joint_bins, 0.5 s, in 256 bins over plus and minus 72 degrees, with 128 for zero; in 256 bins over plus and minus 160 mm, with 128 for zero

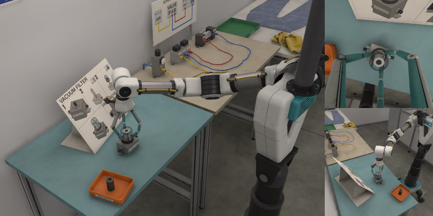R joints 64 -12 -62 56 50 -99 151, 630 158 84, 0 1 -100, -6 -100 -1, 53, tips 0 -33 198, 32 10 200, -22 22 198. Torso joints 477. Camera -332 882 1079, 58 -57 -58, -72 -70 -3

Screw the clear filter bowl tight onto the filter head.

129 128 129 129 128 126 129 109 128 119 129 135 136 128 116 129 129 128
